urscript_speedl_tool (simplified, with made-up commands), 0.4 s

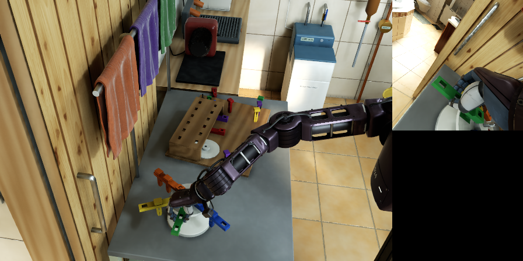R -32 950 717, -4 100 -2, -97 -3 23, 16, tips 12 24 104, 18 53 105, 5 53 105, -9 36 47, -19 35 43. Base. Camera 1093, 1 65 76, 100 -2 0

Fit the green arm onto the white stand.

speedl(in_tool([0.000, 0.000, 0.016, 0.01, -0.03, -0.01]), a=5)
rq_move(250)
set_thumb([0.000, 0.000, 0.000])
set_index([0.000, 0.000, 0.000])
set_middle([0.000, 0.000, 0.000])
set_ring([0.000, 0.000, 0.000])
set_little([0.000, 0.000, 0.000])
set_base([0.000, 0.000, 0.000])
